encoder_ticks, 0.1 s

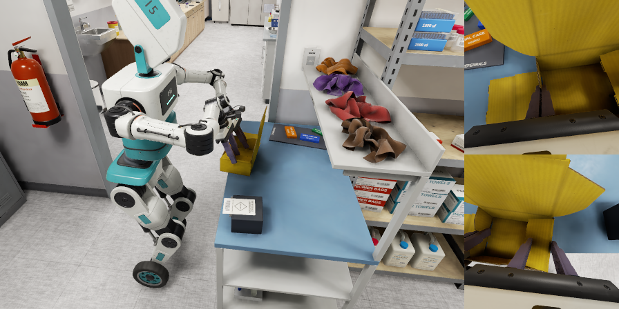R joints 93 20 -96 117 -111 88 -75, 429 -35 898, 37 -1 -93, -12 -99 -3, 50. L joints 69 48 -86 126 -138 80 -106, 468 150 841, 51 -7 -86, -13 -99 0, 2. Torso joints 329. Base. Camera 521 -1021 1621, -9 81 -58, 99 12 2
3105,2280,955,3374,781,3045,1194,50,2828,2589,1071,3485,476,2954,842,2,329,0,0,2048

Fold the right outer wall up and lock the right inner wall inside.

3093,2224,896,3360,726,3086,1253,43,2824,2587,1067,3472,482,2946,835,0,327,0,0,2048
